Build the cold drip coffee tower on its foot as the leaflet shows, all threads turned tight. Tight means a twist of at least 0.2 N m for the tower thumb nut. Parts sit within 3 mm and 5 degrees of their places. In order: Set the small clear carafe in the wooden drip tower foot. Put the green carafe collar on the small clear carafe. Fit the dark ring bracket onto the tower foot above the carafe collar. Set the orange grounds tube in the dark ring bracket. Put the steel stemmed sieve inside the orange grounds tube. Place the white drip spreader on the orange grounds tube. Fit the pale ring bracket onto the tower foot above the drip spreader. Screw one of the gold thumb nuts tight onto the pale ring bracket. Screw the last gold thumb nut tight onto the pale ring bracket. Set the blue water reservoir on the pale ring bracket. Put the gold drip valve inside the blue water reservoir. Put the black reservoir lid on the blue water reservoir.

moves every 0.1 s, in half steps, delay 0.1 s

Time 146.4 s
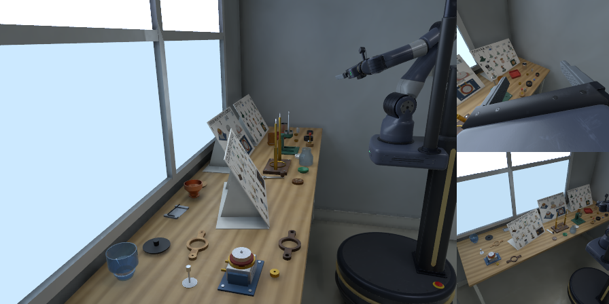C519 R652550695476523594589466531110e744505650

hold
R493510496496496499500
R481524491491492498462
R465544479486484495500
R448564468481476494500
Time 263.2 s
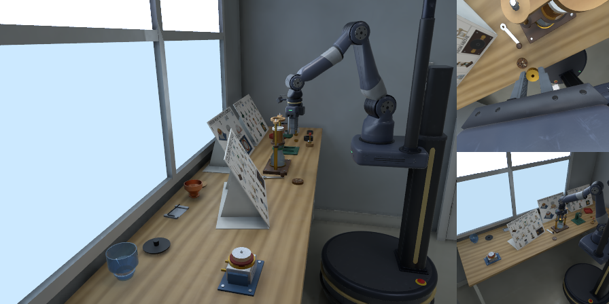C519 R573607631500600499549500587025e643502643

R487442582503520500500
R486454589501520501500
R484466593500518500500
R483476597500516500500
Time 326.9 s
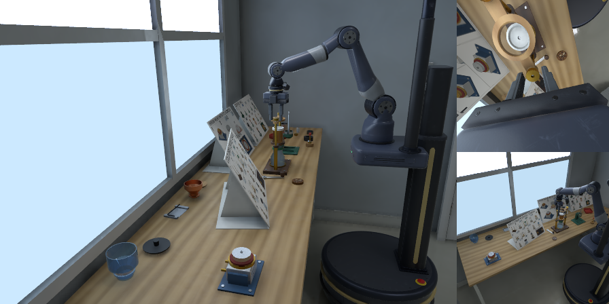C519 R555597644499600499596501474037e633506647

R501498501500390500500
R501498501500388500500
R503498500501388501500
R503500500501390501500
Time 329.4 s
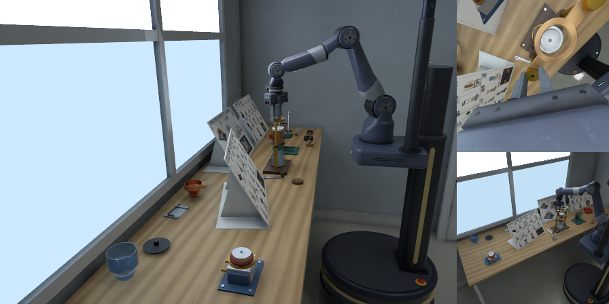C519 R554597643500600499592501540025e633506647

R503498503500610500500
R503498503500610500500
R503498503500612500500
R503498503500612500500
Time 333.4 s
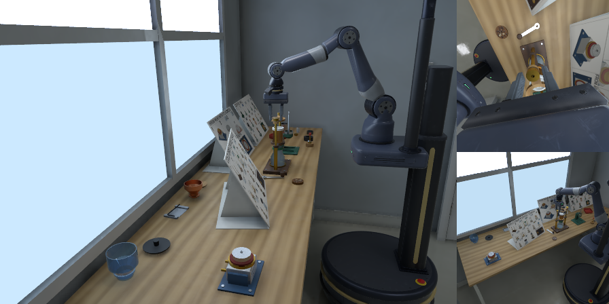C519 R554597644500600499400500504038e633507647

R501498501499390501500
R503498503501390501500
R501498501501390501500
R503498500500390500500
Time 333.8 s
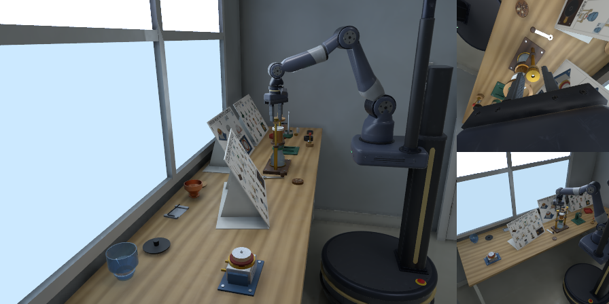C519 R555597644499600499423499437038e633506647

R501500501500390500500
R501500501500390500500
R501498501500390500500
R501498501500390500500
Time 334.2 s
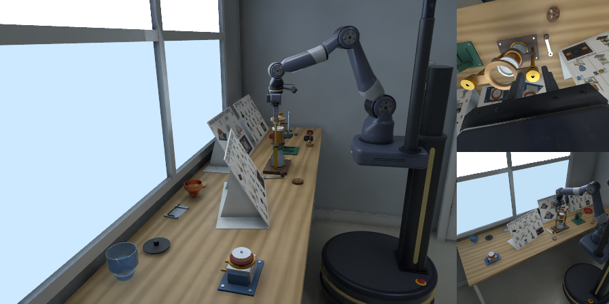C519 R554597644500600499506499400038e633506647

R503498503500390500500
R503498500500388500500
R503498500501390501500
R501500501500390503500
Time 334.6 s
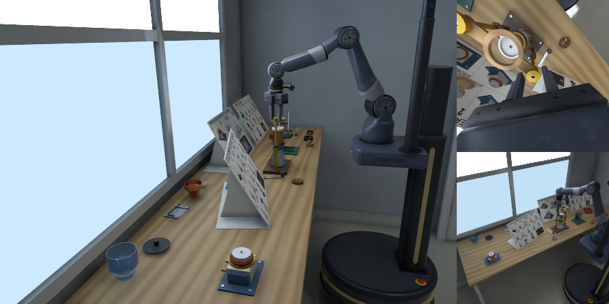C519 R555597644500600499571499429038e633506647

R501500501499390501500
R501498501500388500500
R501498501500388500500
R503498500500388500500
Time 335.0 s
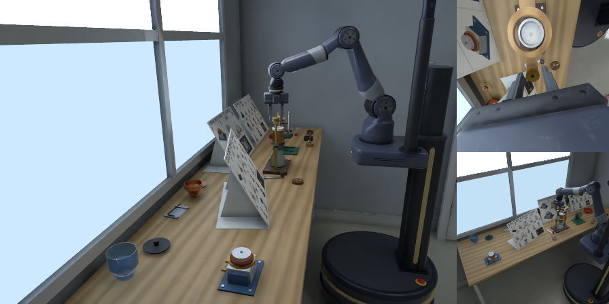C519 R554597644500600499599501515038e633506647

R503498503501390501500
R501498501501390501500
R501500501500392500500
R503500500500410500500
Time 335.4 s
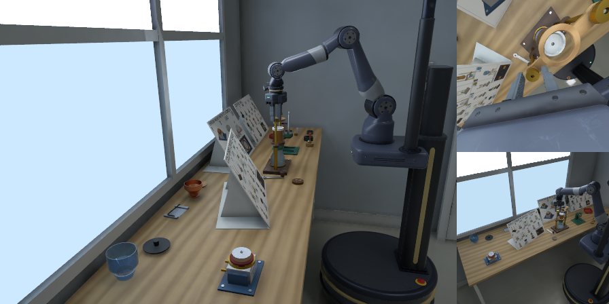C519 R554597644500600499564501577038e633506647

R503498503499432501500
R501498501499462501500
hold
hold
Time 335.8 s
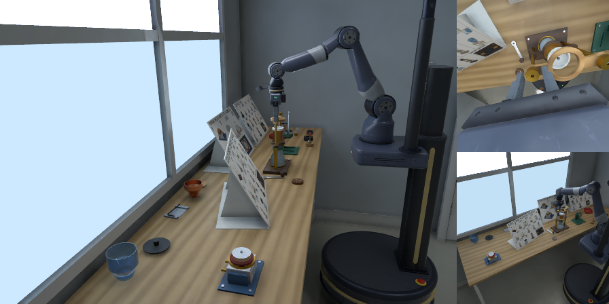C519 R554597644499600499517501599038e633506647

R503498500500500500462
hold
hold
hold
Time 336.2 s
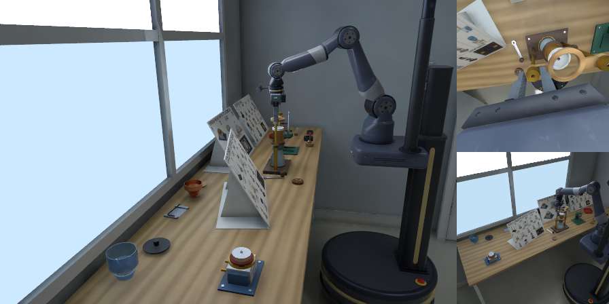C519 R555597644500600499517501599026e633506647

R501498501500506500500
R501498501500526500500
R501498501500552500500
R501498501500580500500
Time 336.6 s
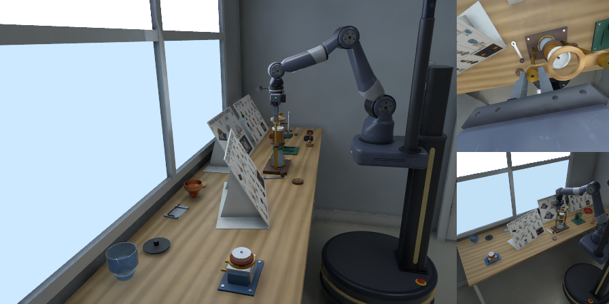C519 R555597644500600499530501595024e633506647

R501498501500600500500
R501498501500608500500
R501498501500612500500
R503498503500610500500
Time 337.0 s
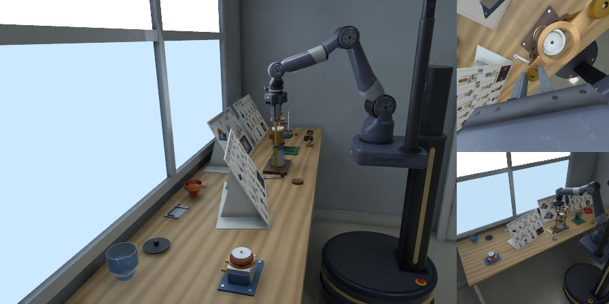C519 R554597644499600499581501558024e633506647

R503498503500610500500
R503498503499610499500
R503498503499610499500
R503498503500612500500
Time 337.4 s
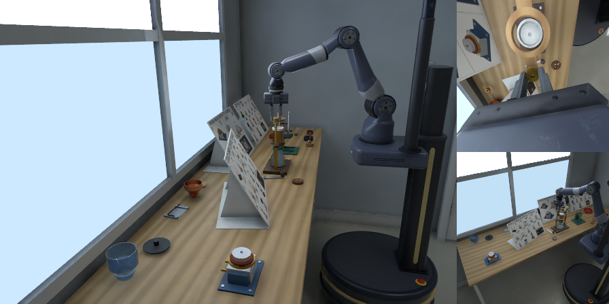C519 R554597644499600499595500469024e633506647

R504500501500610500500
R504500501499612499500
R504500501499612499500
R504500501499612499500
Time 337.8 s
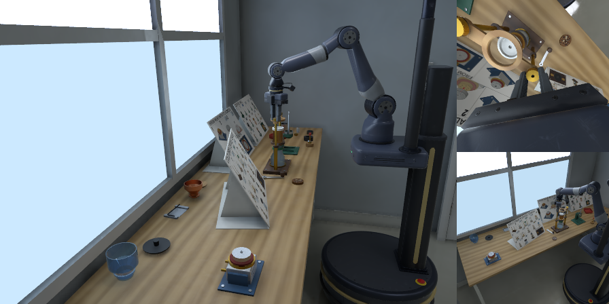C519 R554597644499600499541500409024e633506647

R504500501499610499500
R504500501499610499500
R504500501499612499500
R504500501499610499500
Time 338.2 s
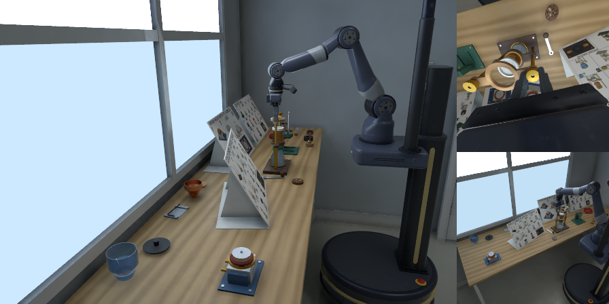C519 R554597644499600500460499409024e633506647

R504500501499610499500
R504500501497610500500
R503500500499610501500
R503500500500612500500
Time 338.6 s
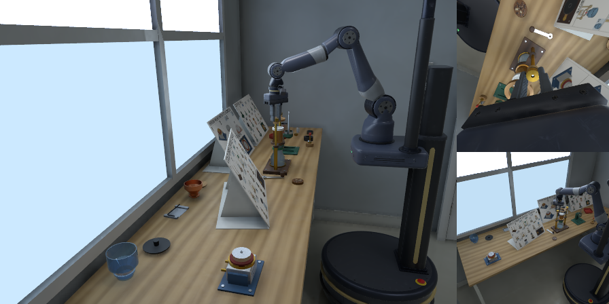C519 R554597644499600499405499468024e633506647

R503500500500610500500
R503500500500608500500
R503500500500608500500
R503500500500612500500
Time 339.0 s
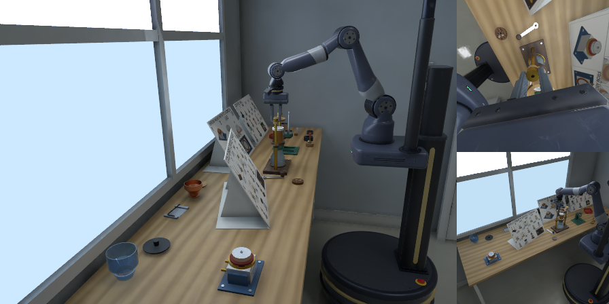C519 R554597644499600499412500548024e633506647

R503500500499610499500
R503500500500590500500
R503500500500566500500
R501500501499536501500
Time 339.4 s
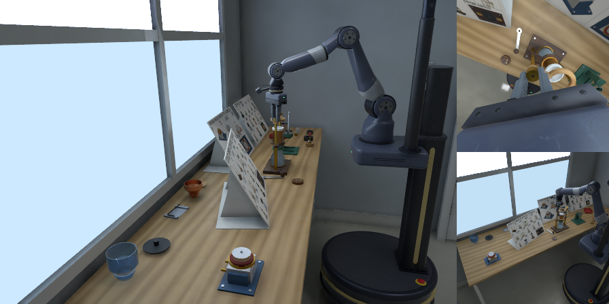C519 R555597644500600500462500592024e633506647

R501500501499512501500
hold
hold
R503500500500500500513
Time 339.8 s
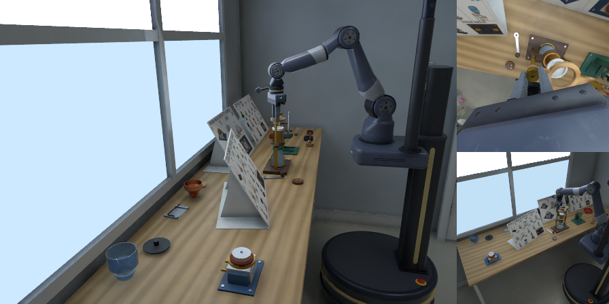C519 R555597644499600499477501597024e633506647

hold
R501498501
hold
R501498501500488500500
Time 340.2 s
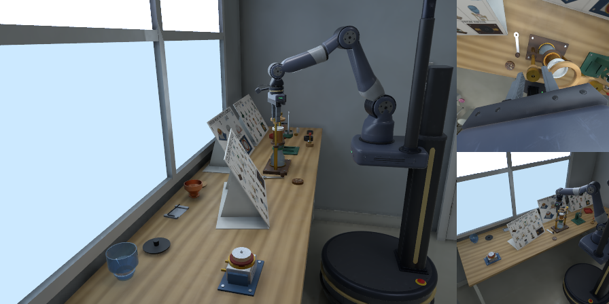C519 R555598644499600499477500597037e633506647

R501498501500464500500
R501498501500438500500
R501498501500416500500
R503500500500404500500
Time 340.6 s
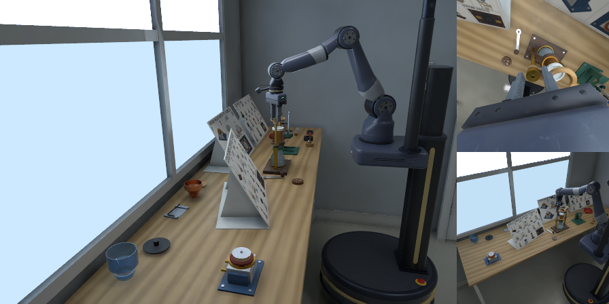C519 R554597644500600499446500584037e633507647

R503500500499398501500
R501498501499398501500
R503498503500400500500
R503498503500398500500
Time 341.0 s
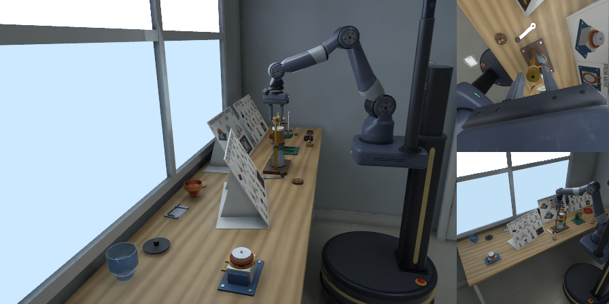C519 R554598644499600499406500533037e633506647

R501498501500398500500
R501498501500400500500
R503500500500396500500
R503500500500398500500
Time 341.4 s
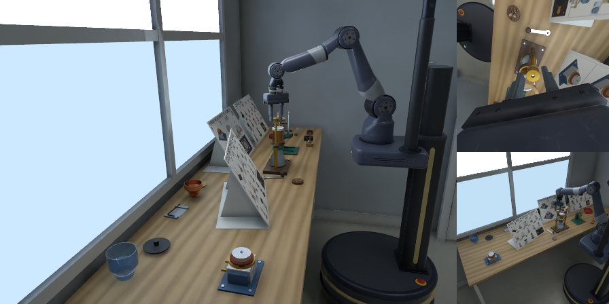C519 R554597644500600499409499458037e633506647

R501498501500398500500
R501498501500400500500
R501498501499398501500
R501498501499408501500
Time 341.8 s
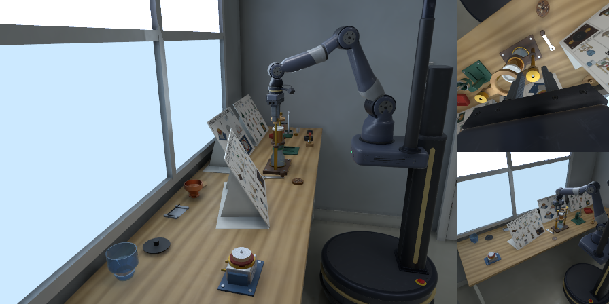C519 R555598644500600499472499404037e633507647

R503498503501426501500
R501500501501452501500
R503500500500478500500
hold
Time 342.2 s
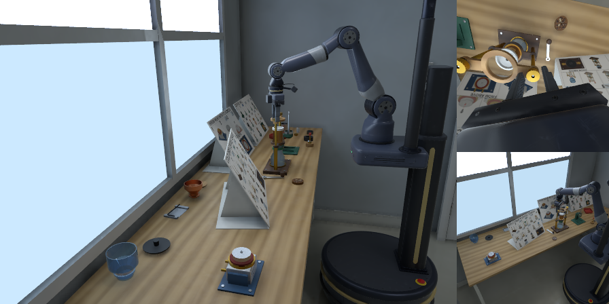C519 R554598644499600499519499402037e633506647

hold
R501498501500502500463
hold
hold
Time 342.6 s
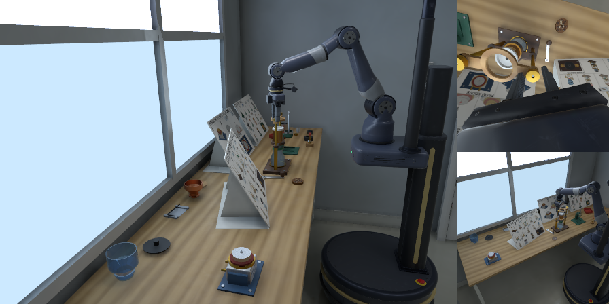C519 R554598644500600499520499402029e633507647

hold
hold
hold
R501498501500512500500
R501498501500534500500
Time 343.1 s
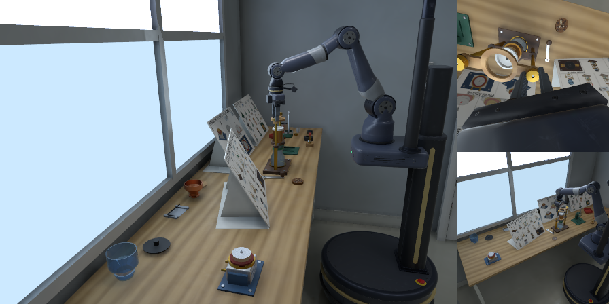C519 R554598644500600499519499402024e633507647

R501498501500558500500
R501498501500580500500
R501498501500594500500
R501498501500598500500
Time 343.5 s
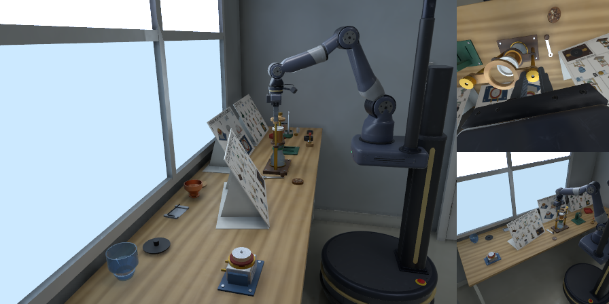C519 R554598644500600499478499402024e633507647

R501498501500600500500
R501498501500598500500
R501498501500598500500
R501498501500598500500
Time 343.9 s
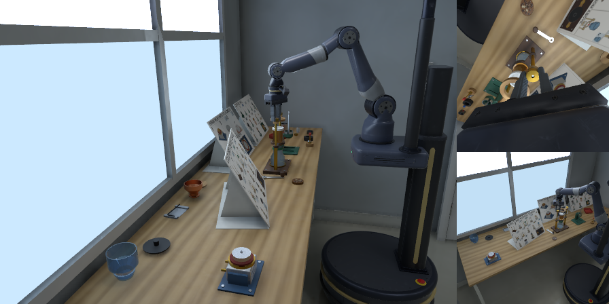C519 R554598644500600499413499451024e633507647

R503498503500598500500
R503498503500598500500
R503498503500598500500
R504498501500600500500
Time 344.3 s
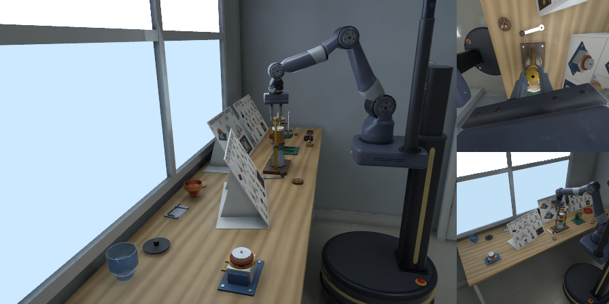C519 R554598644500600499401500512024e633507647

R504498501500590500500
R503498500500572500500
R503498500500548500500
R503498500500524500500
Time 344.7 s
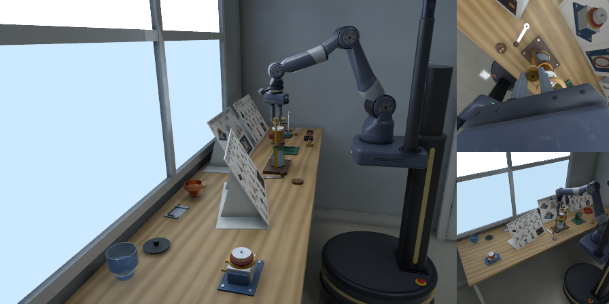C519 R554598644500600499428500569025e633506647

hold
hold
R504498501499516501500
R504498501499530501500
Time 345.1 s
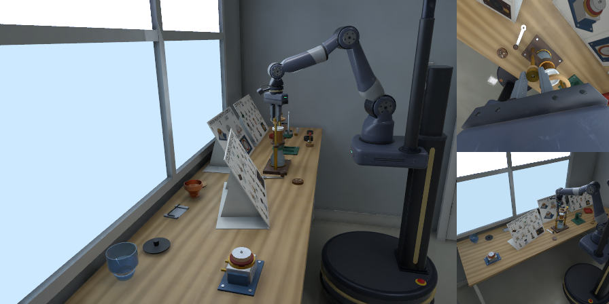C519 R554598644499600500436500577025e633506647

R504498501499544499500
R503498500499554499500
R501498501500548500500
R501498501500538500500
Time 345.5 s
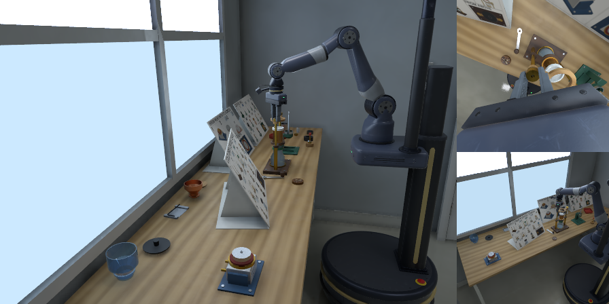C519 R554598644499600499460501592025e633506647

R503498500500522500500
R503498500500508500500
hold
hold
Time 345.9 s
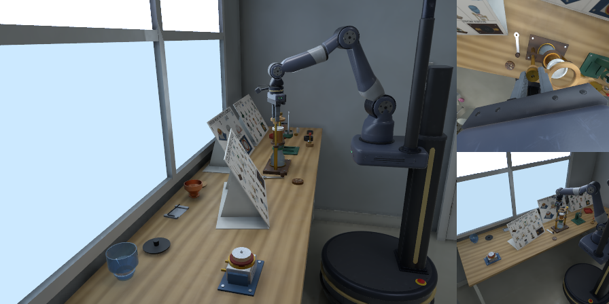C519 R554598644499600499477501597024e633506647

R503498500500500500513
hold
hold
hold
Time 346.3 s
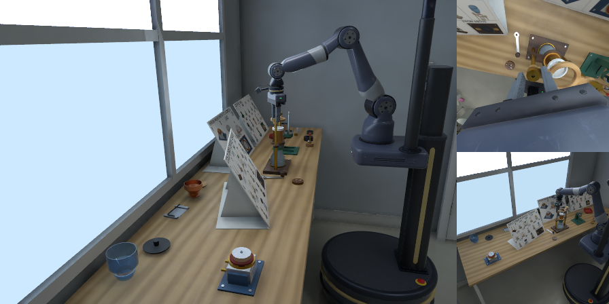C519 R555597643499600499477501597037e633506647

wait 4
R500482503499500501500
R497466500498500506500
R487470497497498519500
R477482493495494530500
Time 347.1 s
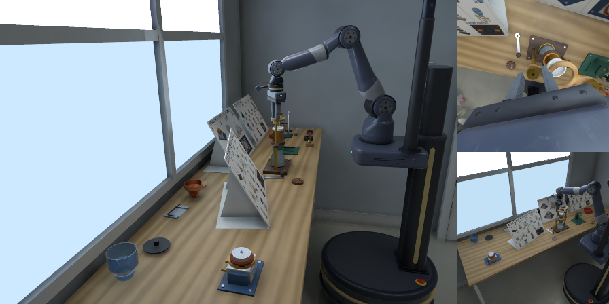C519 R554594643498600498477501597037e635506647

R474490490491494535500
R472492489491494535500
R472494489491494535500
R472492489489492536500
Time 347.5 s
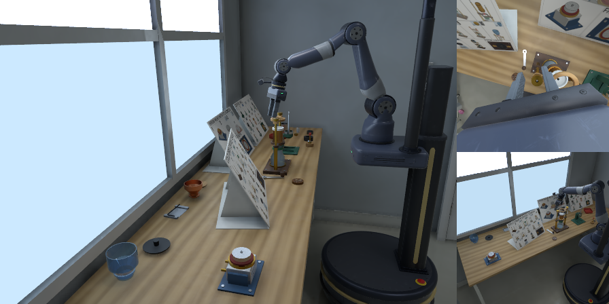C519 R547591641471595491472500596037e642502648

R474490490491494535500
R474490490489494533500
R475490489488494535500
R477490490488494535500
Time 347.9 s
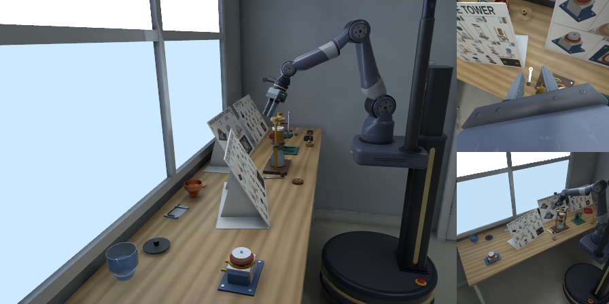C519 R541590638449584482467501594037e646500649

R481492491490494526500
R486494495494496519500
hold
R500498500
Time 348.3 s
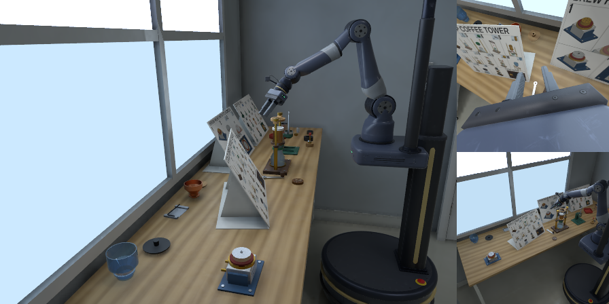C519 R537588637436572475464500593037e646500649

R501498501499500501500
hold
hold
hold
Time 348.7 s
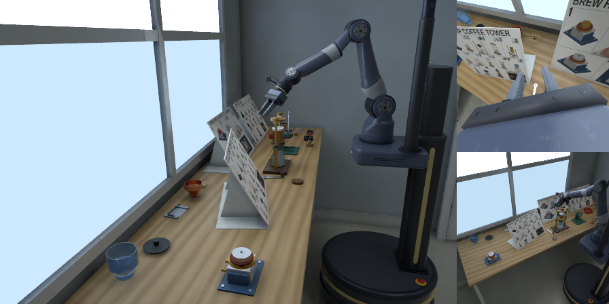C519 R537588637435572475464500593037e646500649

B500503500
B501508500
B501514500
B501519500
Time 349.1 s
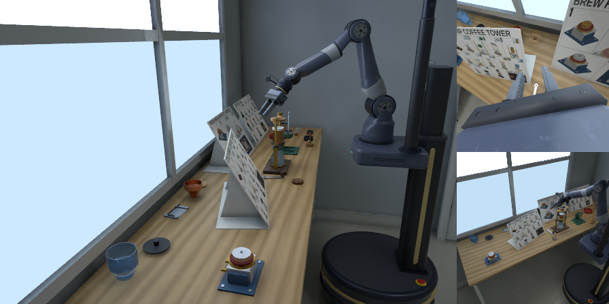C519 R537588635435572475464500593037e646500648

B501525500
B502531500
B503536500
B503541500
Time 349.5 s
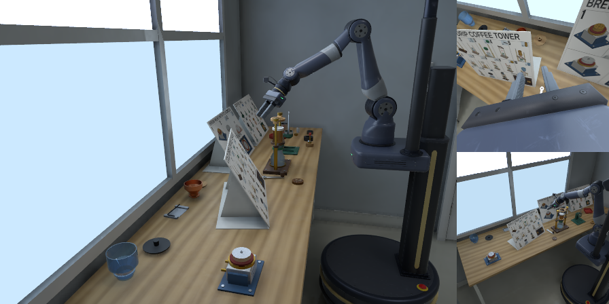C519 R532588624435572475464500593037e640500634

B503546500
B503549500
B504553500
B504558500
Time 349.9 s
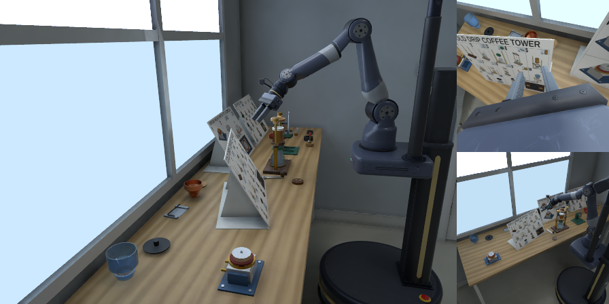C519 R526588607435572475464500593037e635500620

B504561500
B504564500
B505567500
B505571500
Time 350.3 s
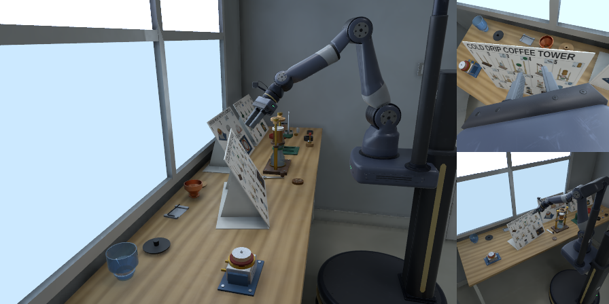C519 R515588579435572475464500593037e623500588

B505572500
B505573500
B505574500
B505574500
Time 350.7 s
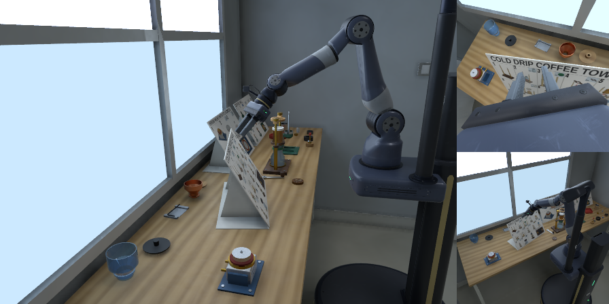C519 R505588553435572475464500593037e614500566

B505574500
B505573500
B505571500
B505572499
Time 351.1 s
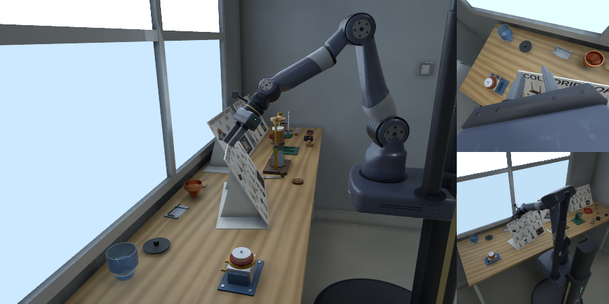C519 R494588523435572475464500593037e603500536

B504569500
B504567500
B504563500
B504560500
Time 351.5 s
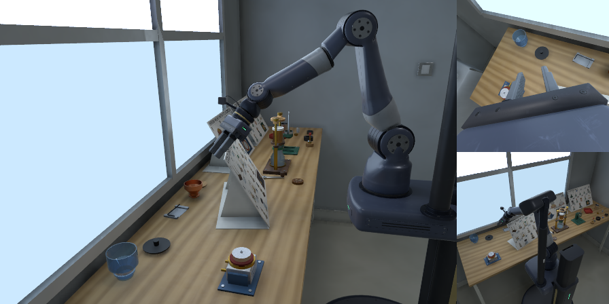C519 R483588494435572475464500593037e592500507

B504557500
B504553500
B504548500
B503545500
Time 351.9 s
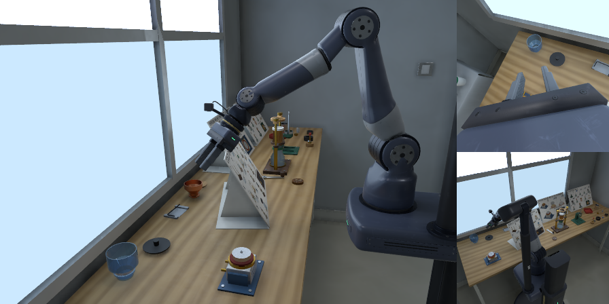C519 R473588469435572475464500593037e581500479

B502539500
B502536500
B502530500
B502524500
